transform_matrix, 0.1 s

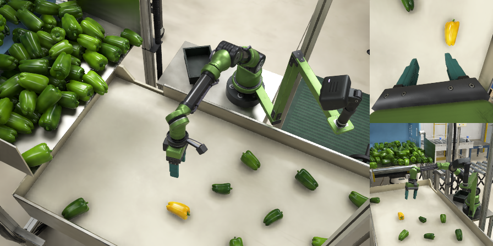R 436 361 736, 6 20 -98, 59 78 20, 62. Camera 637 961 1974, -19 -51 -84, -95 32 2
matrix: -0.807 0.587 0.061 0.436 0.586 0.784 0.204 0.361 0.072 0.200 -0.977 0.736; gripper: 0.062

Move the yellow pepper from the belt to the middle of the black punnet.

matrix: -0.759 0.646 0.081 0.447 0.645 0.729 0.229 0.409 0.089 0.226 -0.970 0.709
